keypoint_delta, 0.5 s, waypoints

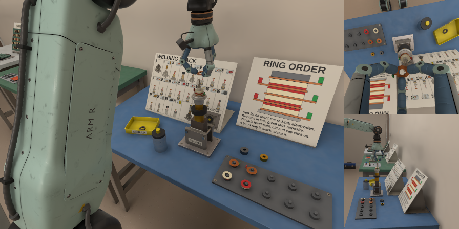R 74 251 579, 1 100 -1, -30 1 95, 23, tips 0 -18 132, 17 11 132, -17 10 132. Base. Camera 559, -5 57 82, 100 8 0

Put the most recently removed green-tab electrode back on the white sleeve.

R493518507497500506499500498t500500500i499499499m501499499 B500500500
